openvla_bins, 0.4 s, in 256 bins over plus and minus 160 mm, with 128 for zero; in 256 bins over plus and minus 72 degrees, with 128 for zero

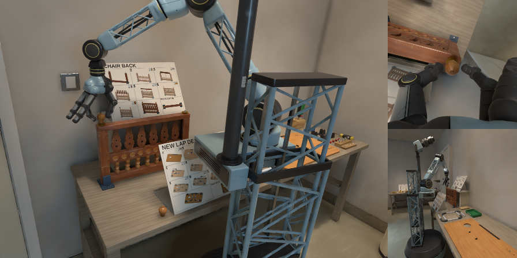R -411 -62 1146, -6 93 36, -69 22 -69, 42, tips 0 -34 176, 30 122 159, 0 32 178, -30 122 159. Base. Camera 1469, 6 -93 -35

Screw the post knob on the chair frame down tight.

129 127 128 132 61 102 72 128 128 128 128 129 127 128 128 128 128 129 127 128 128 128
